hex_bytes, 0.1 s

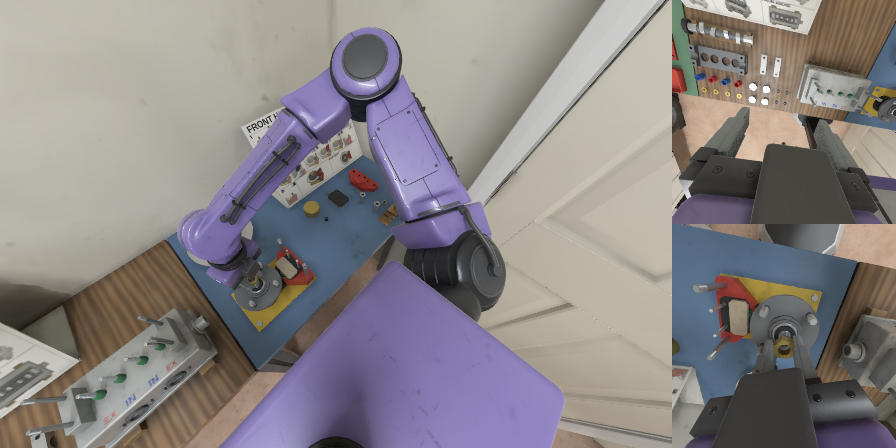R -204 521 191, 1 100 0, -41 1 -91, 26. L -564 281 -121, 0 100 0, 70 0 72, 94. Base. Head -46 56. Camera 659, 0 83 56, 100 0 0

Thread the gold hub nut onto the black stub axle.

800800800800800800CD7800800800800800800000800800800800800
